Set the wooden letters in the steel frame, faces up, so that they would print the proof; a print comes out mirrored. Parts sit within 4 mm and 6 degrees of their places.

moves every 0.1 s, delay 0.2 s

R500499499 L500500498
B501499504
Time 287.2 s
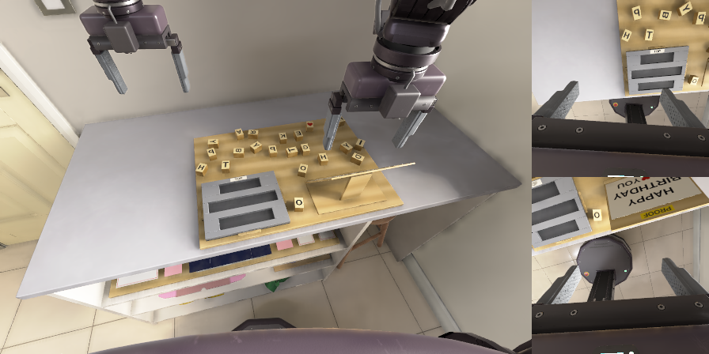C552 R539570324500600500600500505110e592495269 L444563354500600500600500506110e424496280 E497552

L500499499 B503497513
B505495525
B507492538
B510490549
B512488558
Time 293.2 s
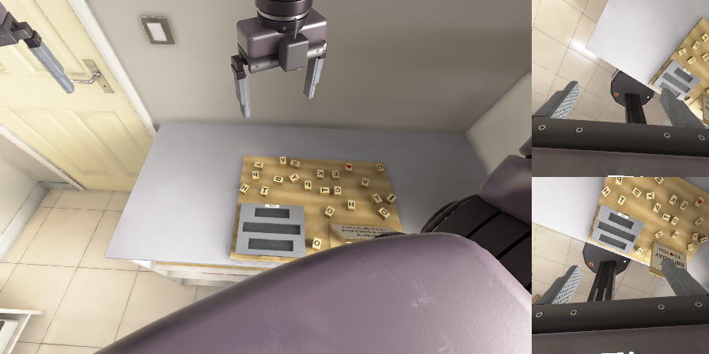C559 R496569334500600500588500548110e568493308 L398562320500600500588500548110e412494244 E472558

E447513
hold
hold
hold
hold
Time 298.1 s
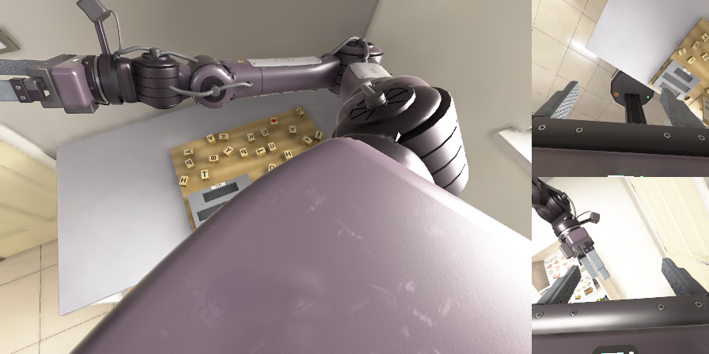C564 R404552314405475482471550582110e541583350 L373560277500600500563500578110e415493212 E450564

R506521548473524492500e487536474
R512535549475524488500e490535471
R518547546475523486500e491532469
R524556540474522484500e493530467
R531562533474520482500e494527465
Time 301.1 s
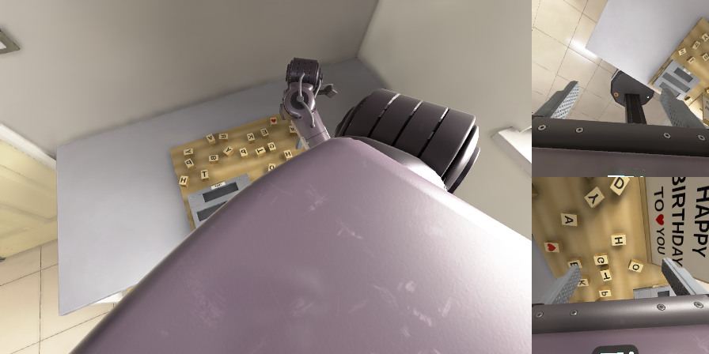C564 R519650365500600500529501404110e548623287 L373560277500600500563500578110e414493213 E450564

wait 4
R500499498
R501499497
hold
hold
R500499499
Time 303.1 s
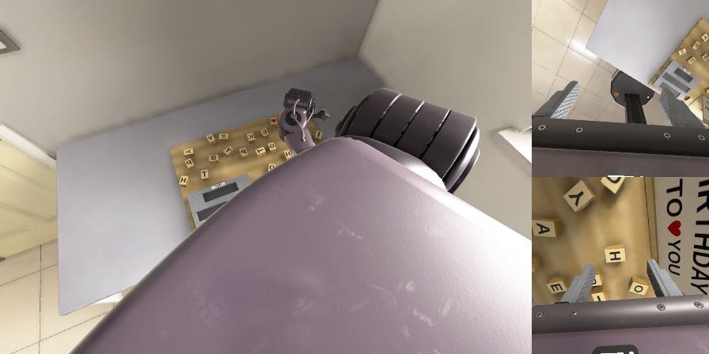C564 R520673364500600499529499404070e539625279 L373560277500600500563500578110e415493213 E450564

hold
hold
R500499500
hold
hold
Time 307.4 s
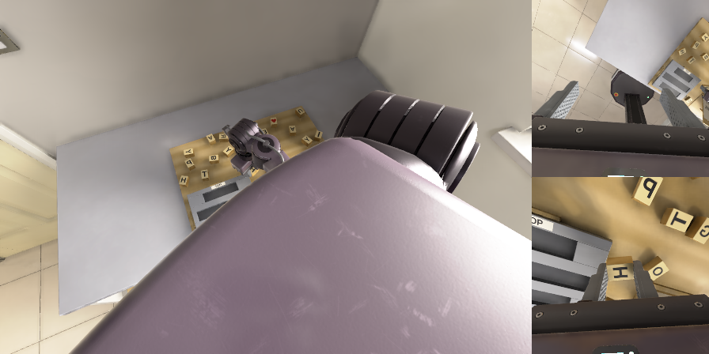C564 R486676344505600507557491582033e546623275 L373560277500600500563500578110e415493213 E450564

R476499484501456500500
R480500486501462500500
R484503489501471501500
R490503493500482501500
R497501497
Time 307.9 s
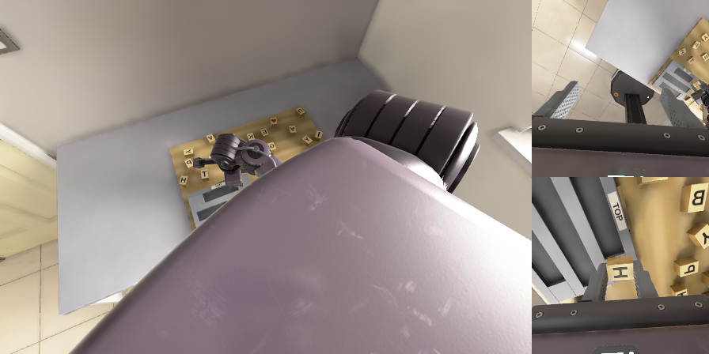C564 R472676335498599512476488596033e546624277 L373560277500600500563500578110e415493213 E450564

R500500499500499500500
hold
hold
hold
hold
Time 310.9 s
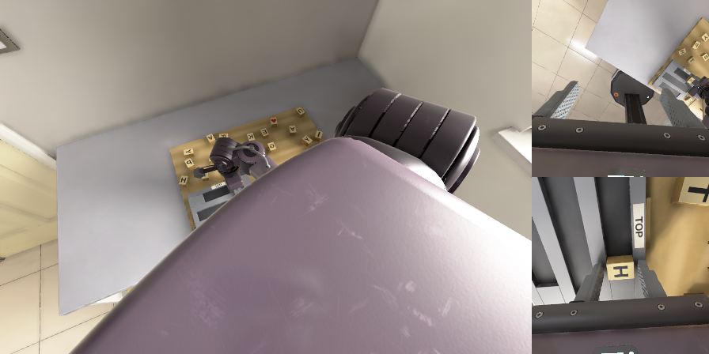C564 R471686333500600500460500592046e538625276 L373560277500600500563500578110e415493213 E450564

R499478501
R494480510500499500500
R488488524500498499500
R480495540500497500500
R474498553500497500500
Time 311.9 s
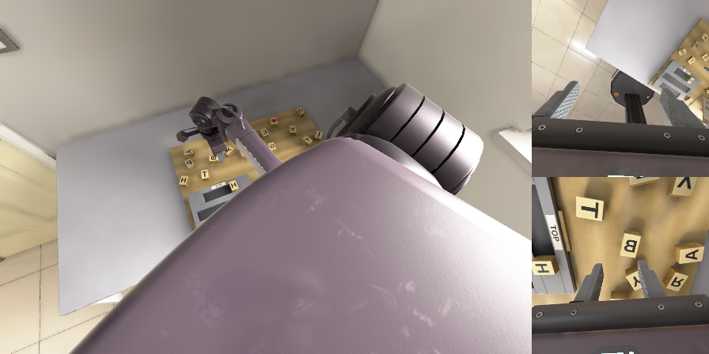C564 R455678363501600499454501589046e516622300 L373560277500600500563500578110e415493212 E450564

R487503529501498500500
R494503514
hold
hold
hold
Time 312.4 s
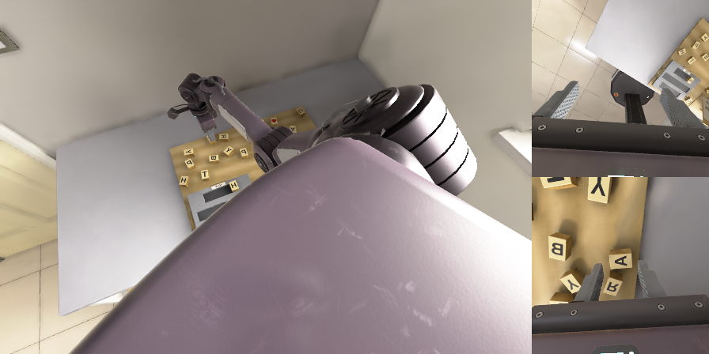C564 R445679384500600500449501586046e506609321 L374560277500600500563500578110e415492211 E450564

hold
hold
hold
hold
hold
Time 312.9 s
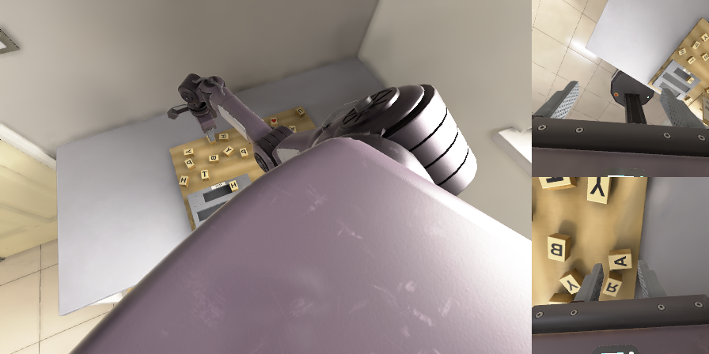C564 R444679384500600500449500586046e506610321 L374560277500600500563500578110e415493212 E450564

R501505498
R501512498
R501514499
R500512500
R500508499
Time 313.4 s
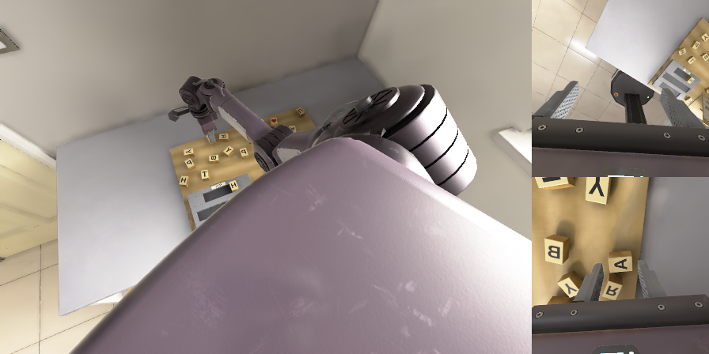C564 R445682384500600500449500586046e506609321 L374560277500600500563500578110e415493212 E450564

R501504498 L501500498
hold
hold
hold
hold
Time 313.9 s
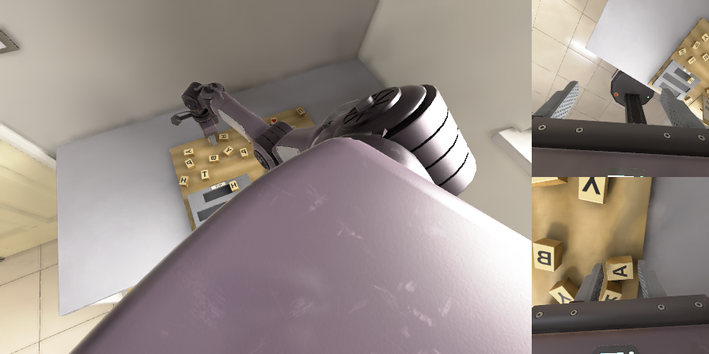C564 R445687384500600500449500586046e505608322 L374560277500600500563500578110e415493212 E450564

R501499499500500500474
hold
hold
hold
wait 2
R500497498
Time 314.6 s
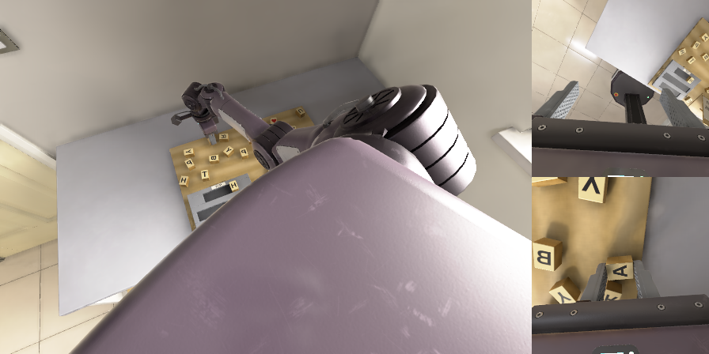C564 R445687384500600500449500586034e505608323 L374560277500600500563500578110e415493212 E450564

R500485498
R501473497500501500500
R504474492500510500500
R506482486499521500500
R507491479498532500500
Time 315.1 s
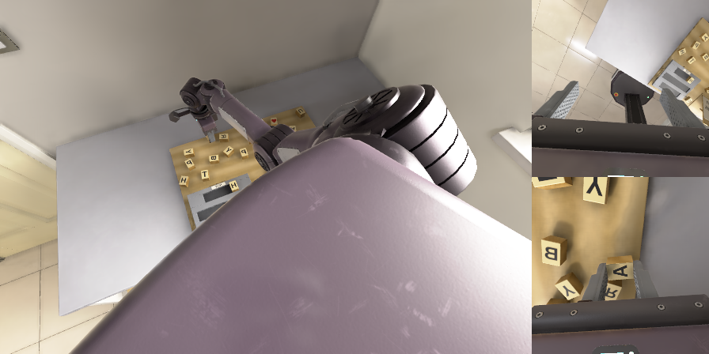C564 R445681384500600500450500586033e506610321 L374560277500600500563500578110e415493212 E450564

R508496475498541499500
R510499472498546499500
R510500471498548500500
R510500470499548501500
R511499470499548501500
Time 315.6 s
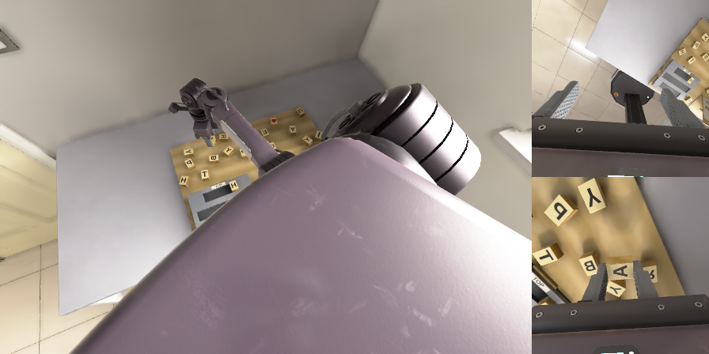C564 R449676373500600497512503599033e509618307 L374560277500600500563500578110e415493212 E450564

R511499471498548501500
R510500472498548501500
R510500472499548501500
R510500472499548502500
R510500473500548502500
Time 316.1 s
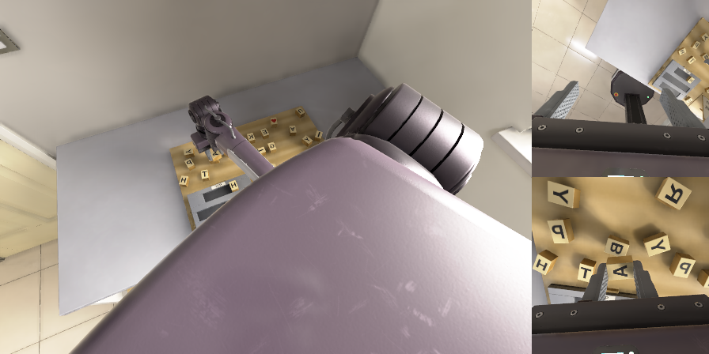C564 R454676357495600497587506549033e518624292 L373560277500600500563500578110e415493212 E450564

R510500473500548502500
R510499473500548502500
R511499473500548501500
R511500474500546501500
R510500476501543501500
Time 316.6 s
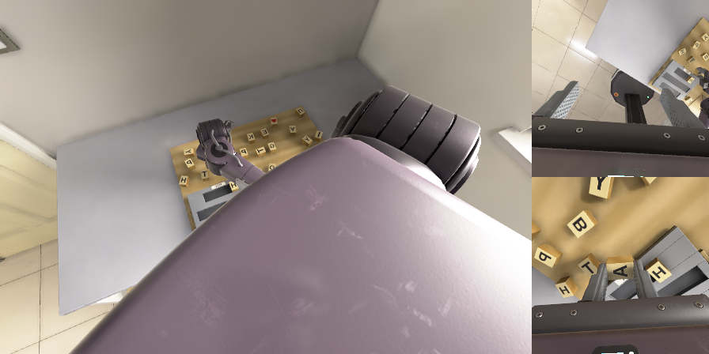C564 R459676342491600504591510460033e531625283 L373560277500600500563500578110e415493213 E450564

R508502481501535501500
R507504487500524500500
R504503492500513500500
hold
hold
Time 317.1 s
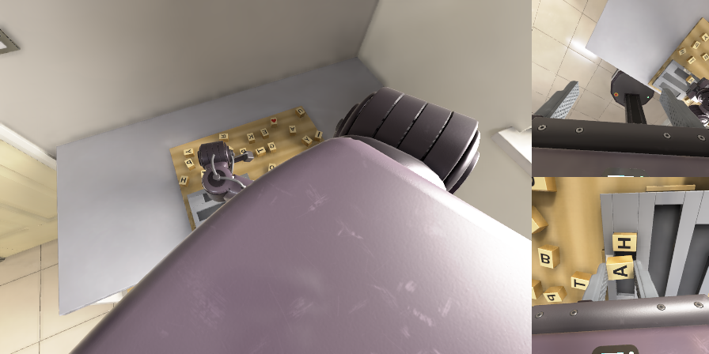C564 R464677331495599511543512410033e540625287 L373560277500600500563500578110e415493213 E450564

hold
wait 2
R500499500
hold
R501499500
hold
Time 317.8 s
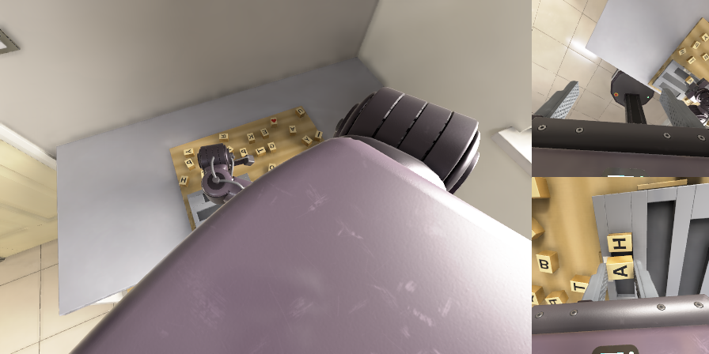C564 R464677331495599511540512409033e540625287 L373560277500600500563500578110e415493213 E450564

hold
R502506500
R502512500
R502512499
R502508499
R503506499
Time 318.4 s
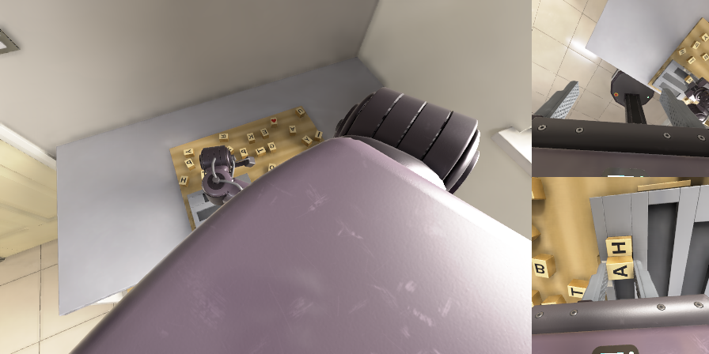C564 R465681331495599511540512409033e539625283 L373560277500600500563500578110e415493213 E450564

R503505499
R503505500497500499500
R502505500494500497500
R502507501493500496500
R502506501493500497500
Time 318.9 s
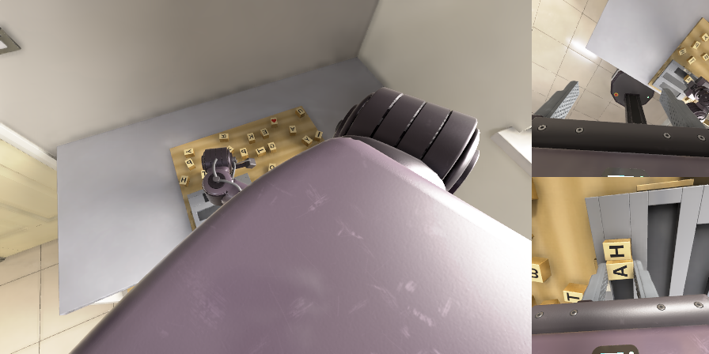C564 R465684331496600508540509409033e537625279 L373560277500600500563500578110e415493213 E450564

R502503500495500498500
hold
hold
hold
R502500500500500500513
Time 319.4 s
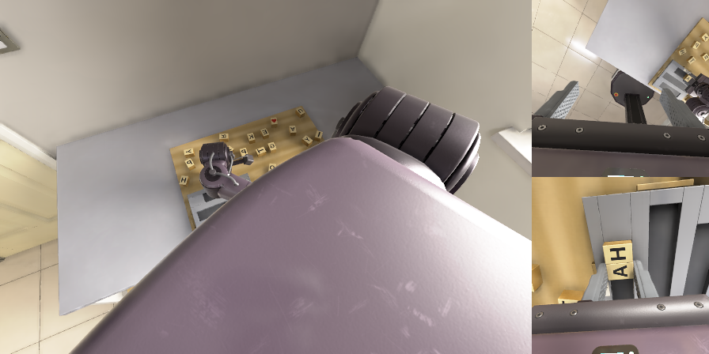C564 R465685331500600500540500408033e533625282 L373560277500600500563500578110e415493213 E450564

hold
hold
hold
hold
hold
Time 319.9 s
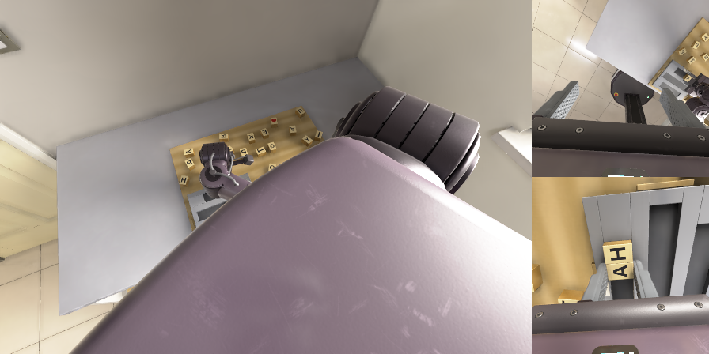C564 R465686331500600500540500408035e533625282 L373560277500600500563500578110e415493213 E450564

R501497500
R501487500
R501478501
R505481510500501500500
R509488523
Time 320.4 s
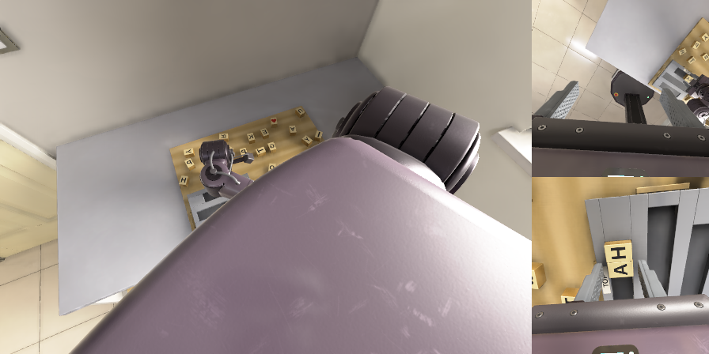C564 R465682331500600500540500408046e534625284 L373560277500600500563500578110e415493213 E450564

R514494540500502500500
R518498552500503500500
R520500557500503500500
R520500555500503500500
R515502543500502500500
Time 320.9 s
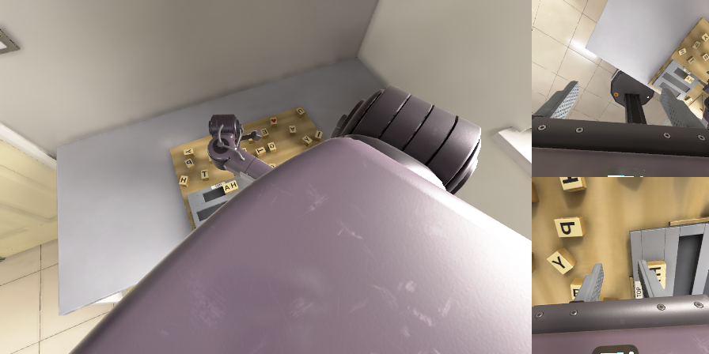C564 R472678351500600500537500407046e533625291 L373560277500600500563500578110e415493213 E450564

R510504527501502500500
R506502513
hold
hold
hold
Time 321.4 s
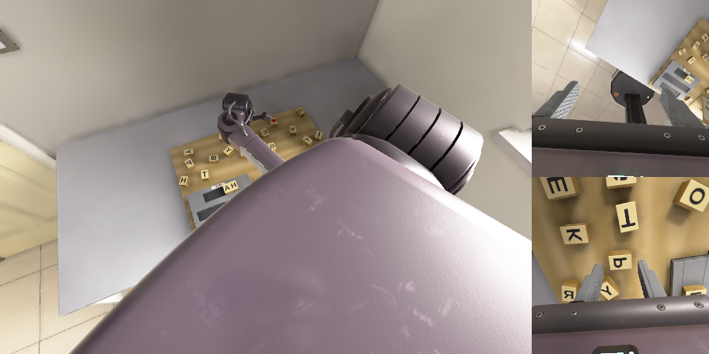C564 R477679368500600500533500406046e524624296 L373560277500600500563500578110e415493212 E450564

R500506499
R500513499
R499515499
R500513499
R500508498
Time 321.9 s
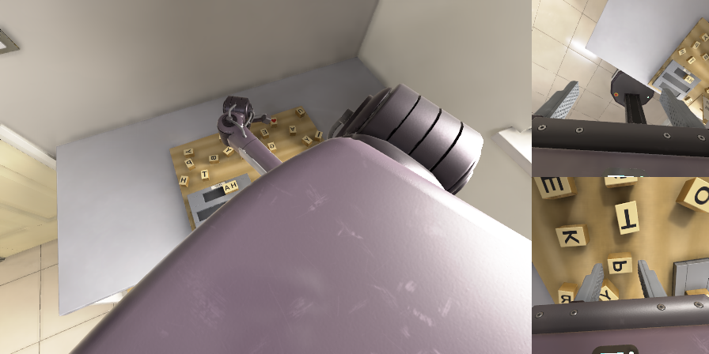C564 R477683368500600500533500406046e522624295 L373560277500600500563500578110e415493212 E450564

R501504499500500500500
hold
R500500499
hold
hold
R501499499500500500474
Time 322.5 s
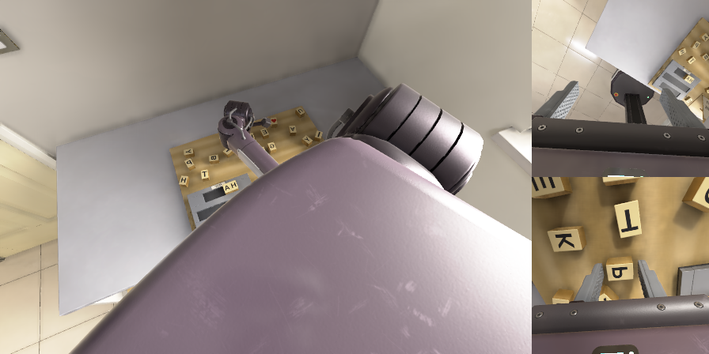C564 R477687368500600500533500406046e519624294 L373560277500600500563500578110e415493212 E450564

hold
hold
hold
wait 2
R500497499
R500485500
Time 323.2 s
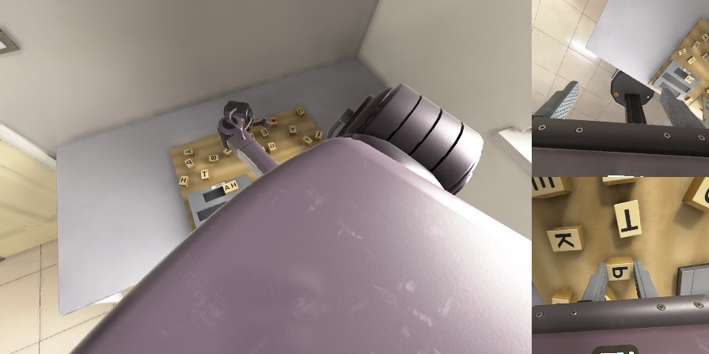C564 R477687368500600500533500406033e520624294 L373560277500600500563500578110e415493212 E450564

R500474499
R498475492501500500500
R494482483501499500500
R487490469502498501500
R481497457503498502500
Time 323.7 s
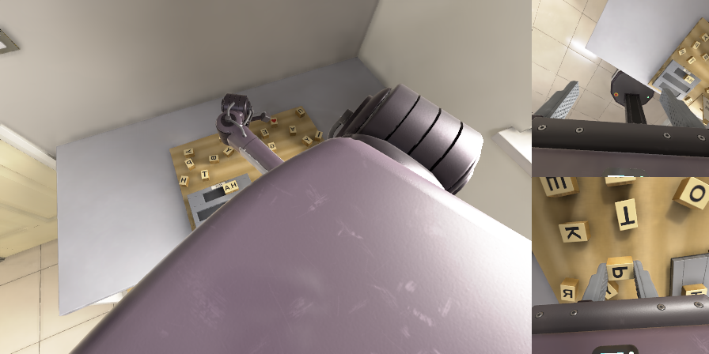C564 R477678367500600501533501406033e525624296 L373560277500600500563500578110e415493212 E450564

R478500451504498502500
R477499451504498501500
R478499452504498501500
R480500455503498502500
R484502465502498502500
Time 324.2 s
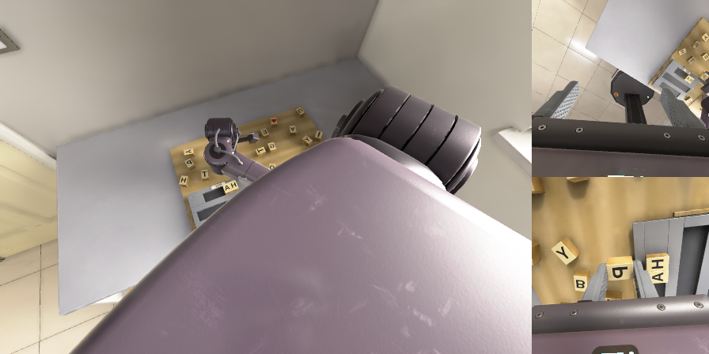C564 R466676345498600507537507407033e534625291 L373560277500600500563500578110e415493213 E450564

R489504476502498501500
R495503487
hold
hold
hold
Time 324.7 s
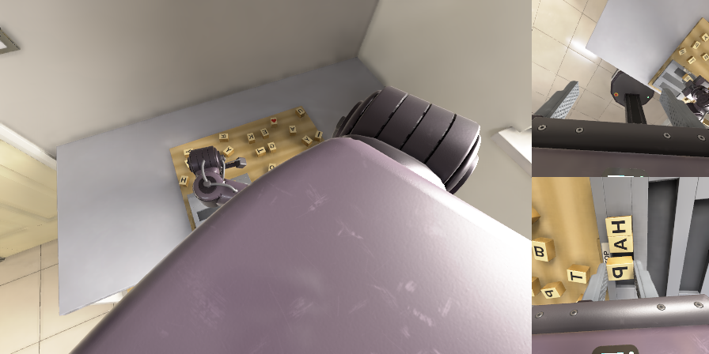C564 R459677328495599511540512409033e537625290 L373560277500600500563500578110e415493213 E450564

R501505500
R501511500
R501511499
R502509499
R503507500
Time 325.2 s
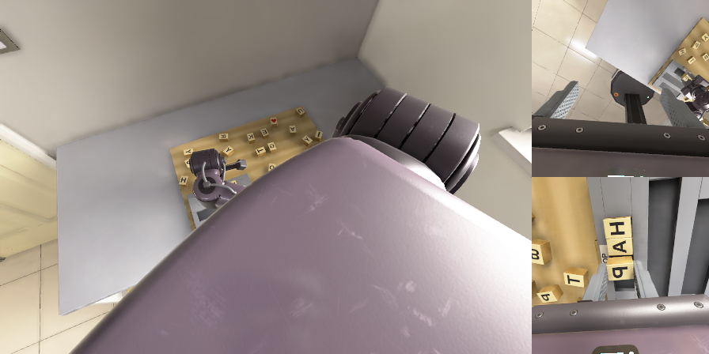C564 R459681328495599511540512409033e536625286 L373560277500600500563500578110e415493213 E450564

R504505500
R503504500497500499500
R502504500494500497500
R501504500492500496500
R501504501493500497500
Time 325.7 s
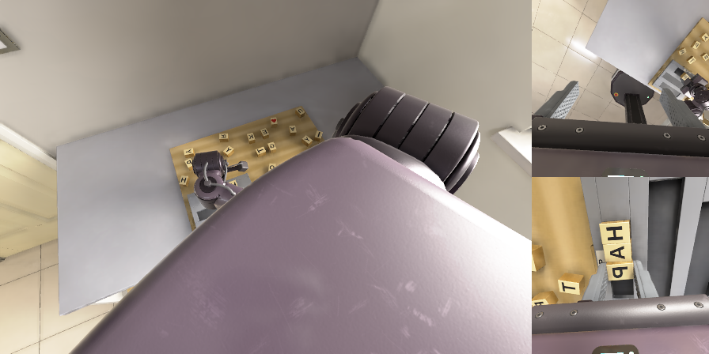C564 R460684329496600508540509409033e534625281 L373560277500600500563500578110e415493213 E450564

R501502500496500499500
hold
hold
hold
R501500500500500500512
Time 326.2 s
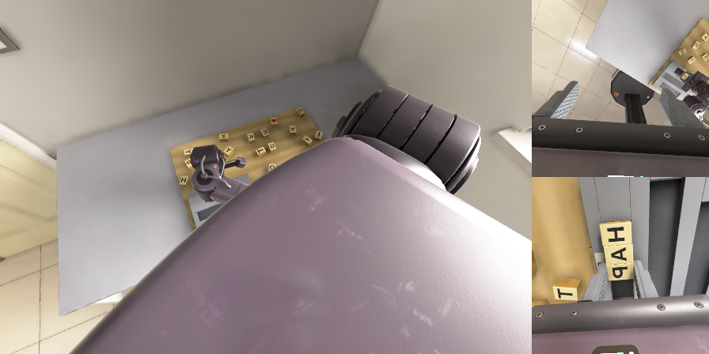C564 R460685329500600500540500408033e530625283 L373560277500600500563500578110e415493212 E450564

hold
hold
R501500500
R501497500
R501487500
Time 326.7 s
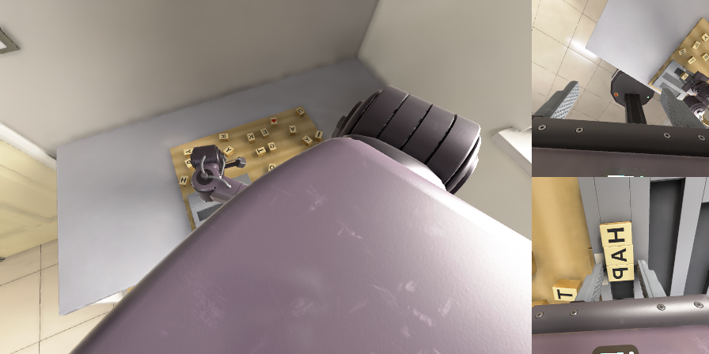C564 R460686329500600500540500408045e530625283 L373560277500600500563500578110e415493213 E450564

R499478501
R491480508500499500500
R481488517500497500500
R467494529500495500500
R456498537500493500500
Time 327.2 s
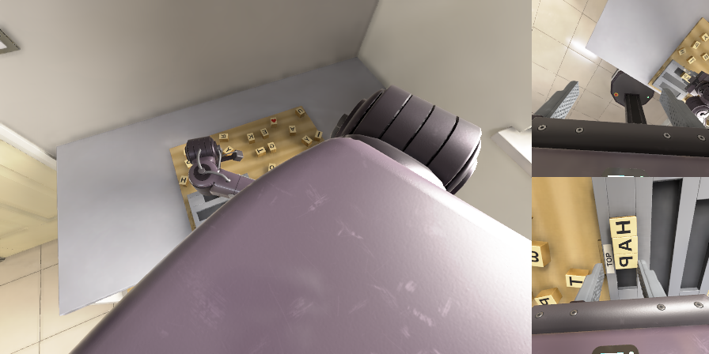C564 R457678332500600500541500409045e531625291 L373560277500600500563500578110e414493213 E450564

R451499541500492500500
R453499540500493500500
R464501531500494501500
R477503520501496501500
R490503509501498501500
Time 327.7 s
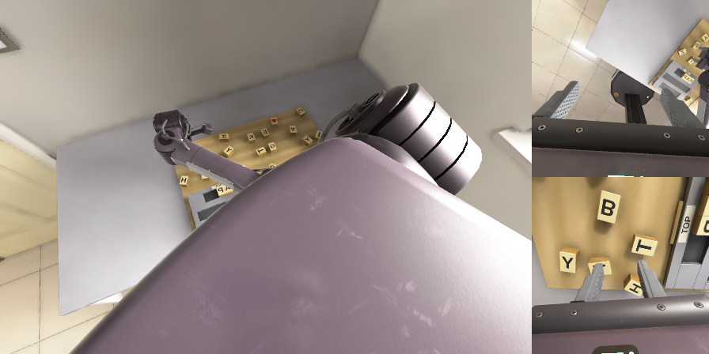C564 R433678352501600499552499415045e504618299 L374560277500600500563500578110e415493212 E450564

R498500502
hold
hold
R501506500
R500513500
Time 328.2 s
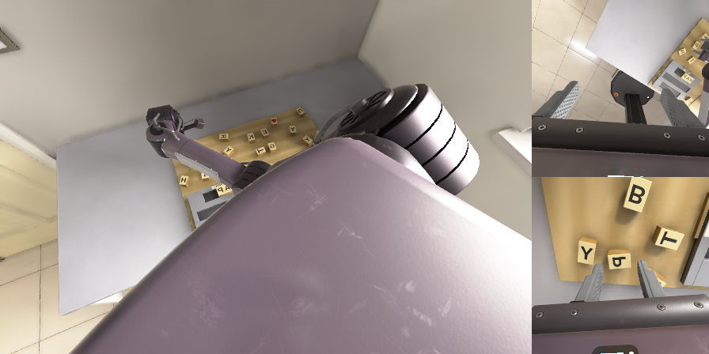C564 R428679356500600500555500416045e495614301 L374560277500600500563500578110e415493212 E450564

R500514499
R501512499
R502509499
R502505499
hold
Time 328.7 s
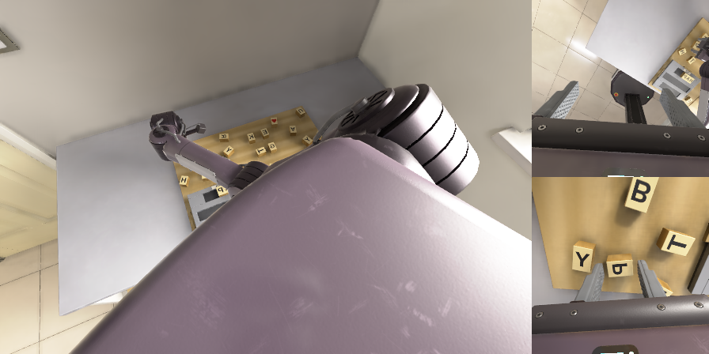C564 R428686356500600500555500416045e494613300 L374560277500600500563500578110e415493212 E450564

hold
R501499500
hold
R501499500500500500475
hold
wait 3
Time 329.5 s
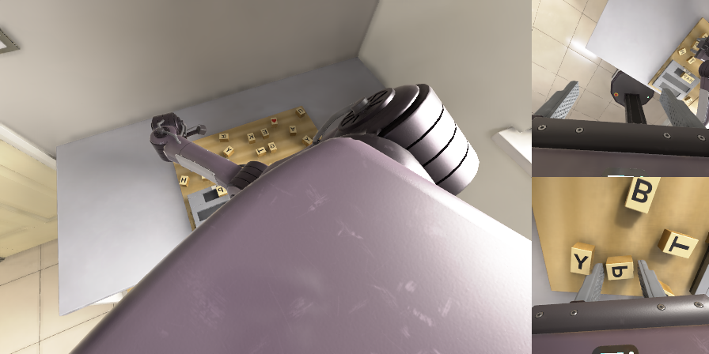C564 R428687356500600500555500416045e493613300 L374560277500600500563500578110e415493212 E450564

hold
R502496499
R502485499
R502474498
R507474492501501500500
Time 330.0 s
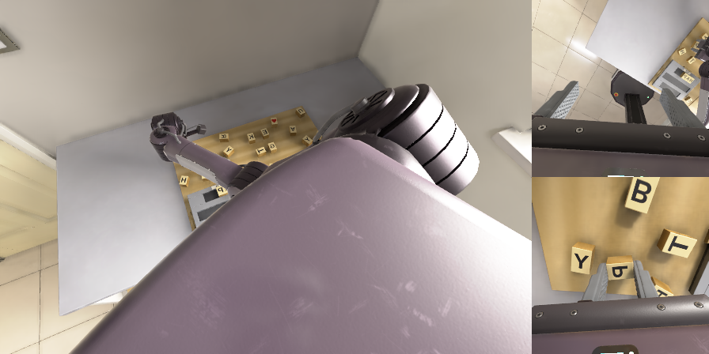C564 R428686356500600500555500416033e494613300 L374560277500600500563500578110e415493212 E450564

R515482483502503501500
R528491469503505502500
R537497457504507502500
R541500451504508502500
R540501451504508502500
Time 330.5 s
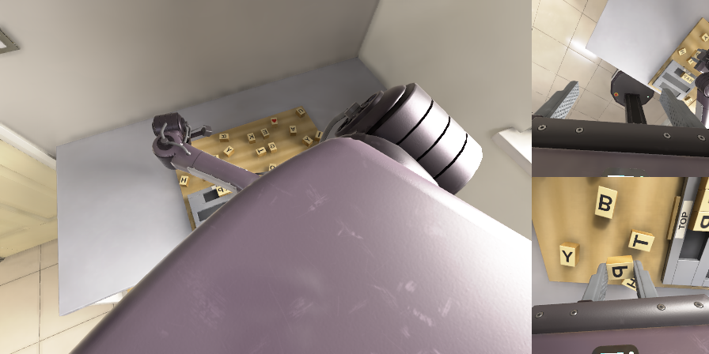C564 R437676346497600504550505413033e506619297 L374560277500600500563500578110e415493212 E450564

R532503461503506501500
R521505475502504500500
R510504488501502500500
hold
hold
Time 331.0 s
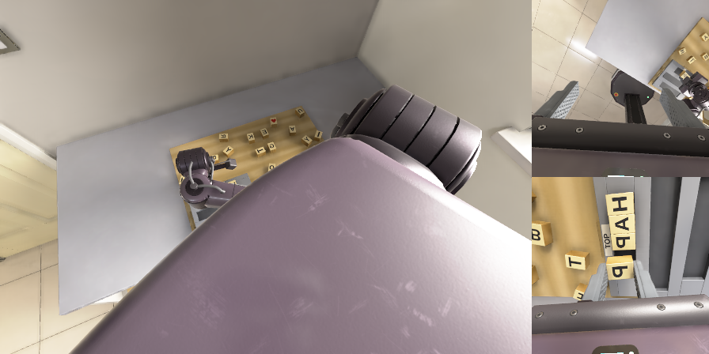C564 R453677326495599511540512409033e531625293 L373560277500600500563500578110e414493213 E450564

hold
R502506500
R502512500
R502512499e497501483
R502508500
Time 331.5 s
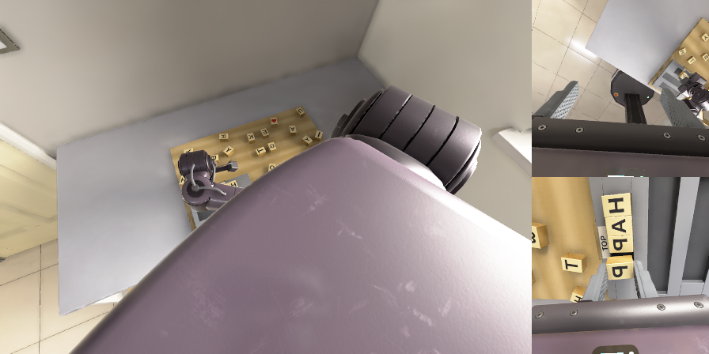C564 R453679326495599510540511409033e531625290 L373560277500600500563500578110e415493212 E450564

R503506500
R503505499
R502504500497500499500
R501504500494500497500
R501504501493500497500
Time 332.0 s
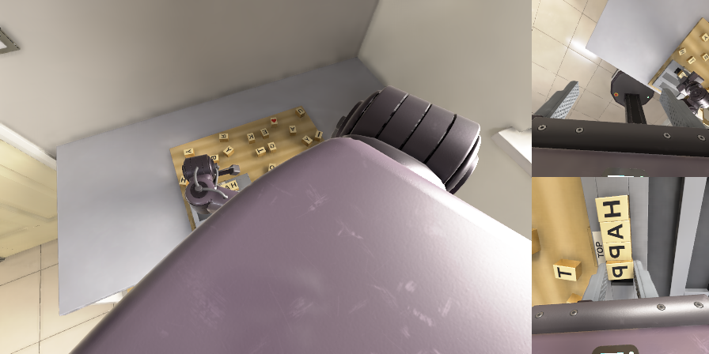C564 R454684326495599510540511409033e531625283 L373560277500600500563500578110e415493213 E450564

R501504501494500497500
R501502500496500498500
hold
hold
R502500500500500500513
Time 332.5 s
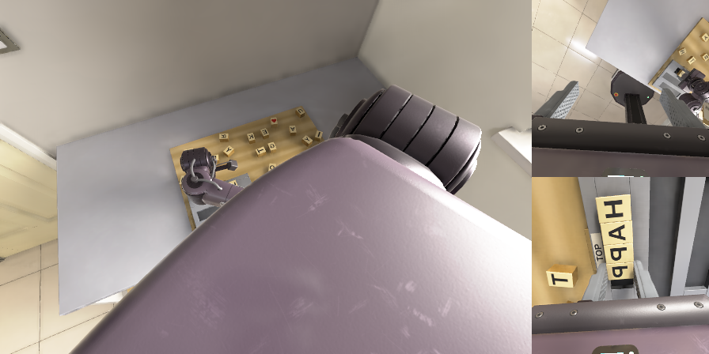C564 R454686326500600499540499408033e526625285 L373560277500600500563500578110e415493213 E450564

hold
hold
hold
hold
hold
R500497499
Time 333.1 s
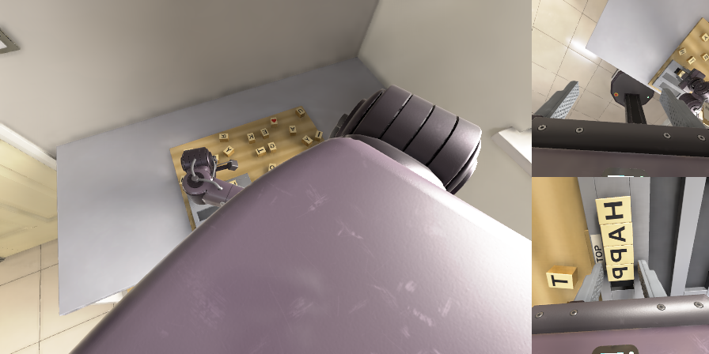C564 R454686326500600499540499408046e526625285 L373560277500600500563500578110e415493213 E450564

R500487499
R501478501500501500500
R503480510500507500500
R505488521500515500500
R508494534500525500500
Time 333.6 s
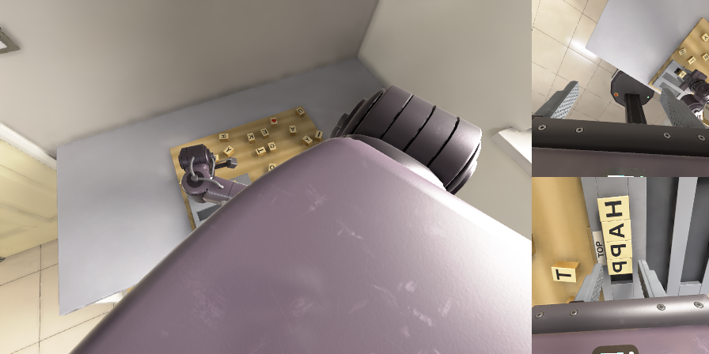C564 R454681326500600500540500408046e529625290 L373560277500600500563500578110e415493213 E450564

R510498546500532500500
R511499550500536500500
R511499550500537500500
R511499550500536500500
R511500548501534500500e473491514
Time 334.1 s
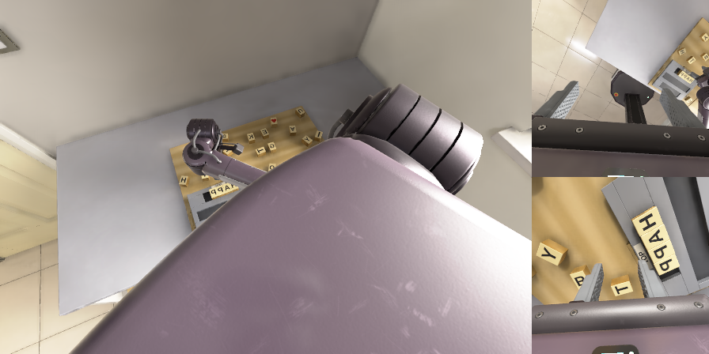C564 R458678347500600499491499400046e522623297 L373560277500600500563500578110e415493212 E450564

R509502537501527500500
R506504524501518500500
R503502511501509500500
hold
hold
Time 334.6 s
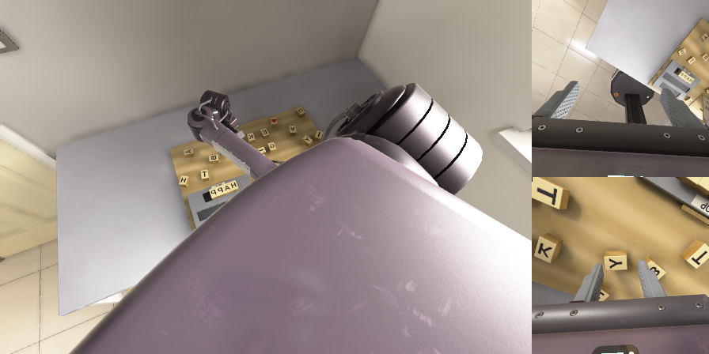C564 R462679369500600499439499421046e510619303 L374560277500600500563500578110e415493212 E450564

hold
R502506500
R502512500500499500500
R500514499
R500512499
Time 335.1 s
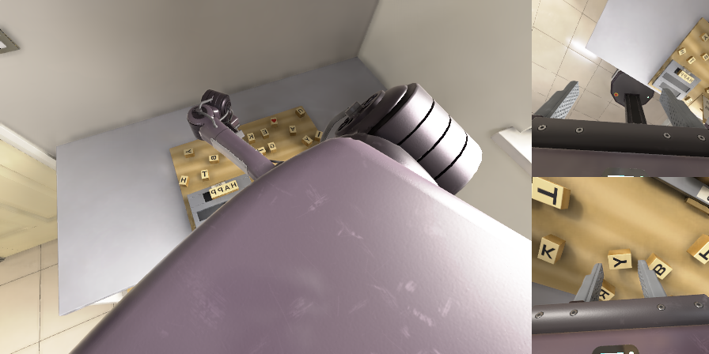C564 R463680370500600500437500422046e508619303 L373560277500600500563500578110e415493212 E450564

R500509498
R501504499
R501501499
hold
hold
